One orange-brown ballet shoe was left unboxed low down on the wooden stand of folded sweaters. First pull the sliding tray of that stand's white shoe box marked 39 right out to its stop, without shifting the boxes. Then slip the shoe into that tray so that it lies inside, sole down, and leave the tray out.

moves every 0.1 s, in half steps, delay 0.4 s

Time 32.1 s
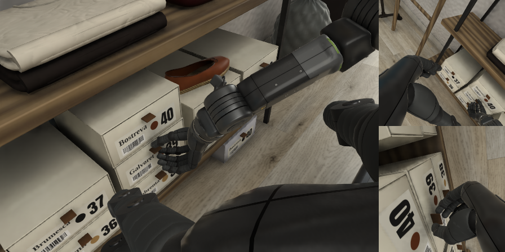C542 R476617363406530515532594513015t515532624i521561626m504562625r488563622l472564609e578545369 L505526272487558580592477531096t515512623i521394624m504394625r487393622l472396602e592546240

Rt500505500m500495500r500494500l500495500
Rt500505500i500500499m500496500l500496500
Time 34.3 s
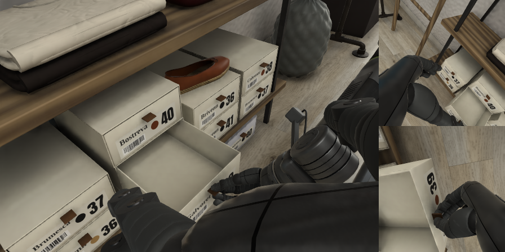C542 R509617333406531515532594513000t516542624i521556626m504554626r488549622l473550609e598554368 L505526272487558580592477531096t515512623i521394624m504394625r487393622l472396602e592546240

Rt500494500i500505499m500507499r500507500l500506500
Rt499489500i500509499m500511499r500511500l499514500
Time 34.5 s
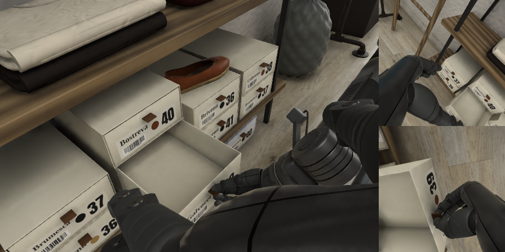C542 R509617332406531515533594513001t516541624i521558626m504555626r488549622l473551609e598554368 L504526272487558580592477531096t515512623i521394624m504394625r487393622l472396602e592546240

Ri500506500r500508499l500513500
Rt500493500m500504500r500509500l500509500
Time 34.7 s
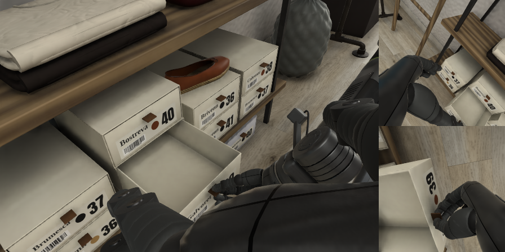C542 R509617332406531514533594513003t516540624i521559626m504556626r488551622l473553609e598554368 L505526272487558580592477532096t515512623i521394624m504394625r487393622l472396602e592546240

Rr500506500l500504500
hold
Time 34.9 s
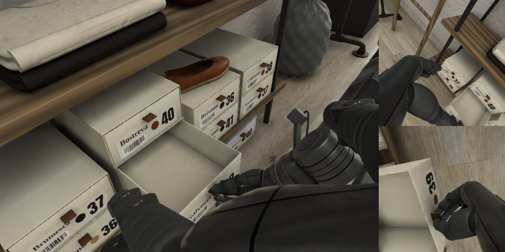C542 R509617332406531514533594513010t516536624i521562625m504560626r488555622l473557609e598554368 L505526272487558580592477532096t515512623i521394624m504394625r487393622l472396602e592546240

hold
hold
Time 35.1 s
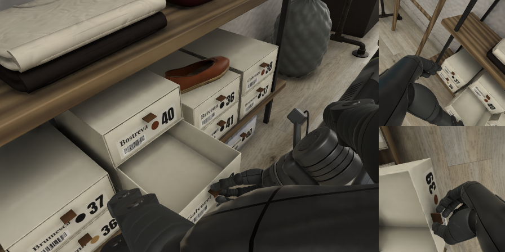C542 R509617332406531514533594513022t515529624i521566625m504566625r488561621l473566609e598554368 L505526272487558580592477532096t515512623i521394624m504394625r487393622l472396602e592546240

hold
hold
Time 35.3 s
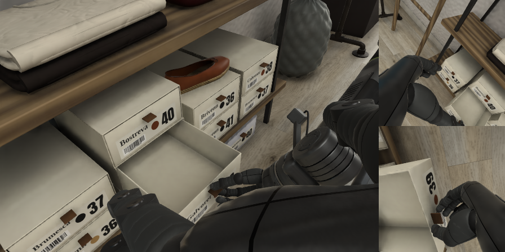C542 R509617332406531514533594513024t515528624i521566626m504566625r488566622l472568609e598554368 L505526272487558580592477532096t515512623i521394624m504394625r487393622l472396602e592546240

R513496496t500499501i500501500m500501500r500501500l500501500
R525492493500498500500t500498501i500502500m500502500r500502500l500502500
R533490493503496497500t500498500
R535488498509492493500
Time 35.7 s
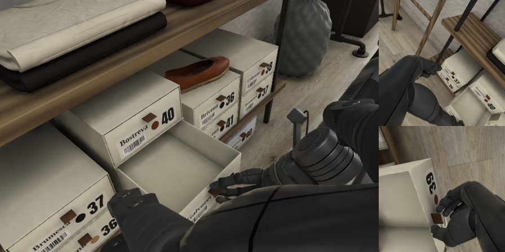C542 R509617332406531514533594513024t515527624i521566626m504566625r488567621l472569609e598554368 L505526272487558580592477531096t515512623i521394624m504394625r487393622l472396602e592546240

R533488507513488488500
R530488516516484485500
